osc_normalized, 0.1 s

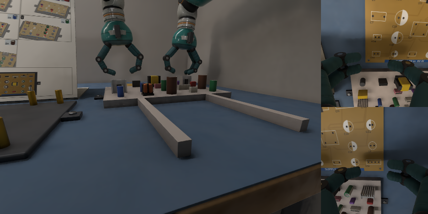R 700 -197 44, -1 10 -100, 14 -99 -10, 43, tips 0 -32 130, 12 29 131, -12 29 131. L 669 6 46, 1 -9 -100, 14 -99 9, 43, tips 0 31 130, 12 -29 131, -12 -29 131. Base. Head -11 15. Camera 177 -18 67, 95 -19 -26, -19 -98 0

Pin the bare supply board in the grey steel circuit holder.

[0.000, 0.000, 0.000, 0.000, 0.000, 0.000, 0.37, 0.000, -0.042, 0.004, 0.000, 0.044, 0.013, 0.000, 0.044, 0.013, 0.000, 0.000, 0.000, 0.000, 0.000, 0.000, 0.32, 0.000, 0.000, 0.000, 0.000, 0.000, 0.000, 0.000, 0.000, 0.000, 0.000, 0.000, 0.000, 0.000, 0.000]
